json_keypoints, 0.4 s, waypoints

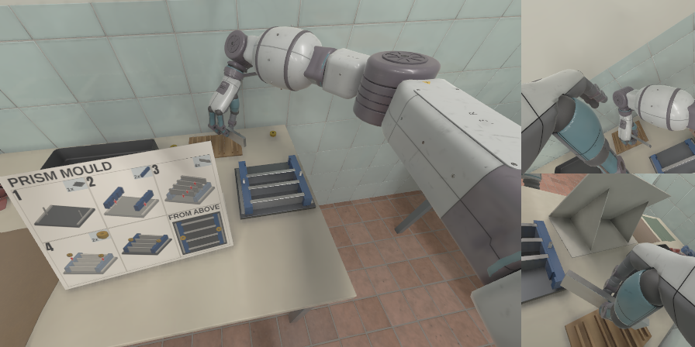R 813 -18 130, 0 1 -100, -61 79 0, 6, tips 22 45 153, 30 72 154, 6 71 155. L 665 -72 588, 0 0 -100, -100 0 0, 119, tips 22 14 152, 30 -130 154, 6 -130 154. Base. Head -11 49. Camera 204 -15 575, 65 -13 -75, -20 -98 0
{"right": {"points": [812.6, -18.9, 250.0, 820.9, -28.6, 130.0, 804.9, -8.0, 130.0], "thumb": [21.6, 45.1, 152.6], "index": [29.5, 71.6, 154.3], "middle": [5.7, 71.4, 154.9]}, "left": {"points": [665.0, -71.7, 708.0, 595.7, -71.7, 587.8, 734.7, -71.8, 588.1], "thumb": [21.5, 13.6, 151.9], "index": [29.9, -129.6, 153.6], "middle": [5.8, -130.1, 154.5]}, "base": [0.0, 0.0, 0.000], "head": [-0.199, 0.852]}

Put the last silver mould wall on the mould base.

{"right": {"points": [756.4, -88.1, 250.5, 762.6, -92.0, 130.3, 744.6, -83.3, 130.7], "thumb": [24.5, 69.7, 142.9], "index": [29.3, 55.1, 147.6], "middle": [6.2, 62.3, 150.7]}, "left": {"points": [664.0, -72.0, 708.4, 594.8, -72.0, 588.2, 733.8, -72.1, 588.5]}, "base": [0.1, 0.1, 0.000], "head": [-0.198, 0.853]}
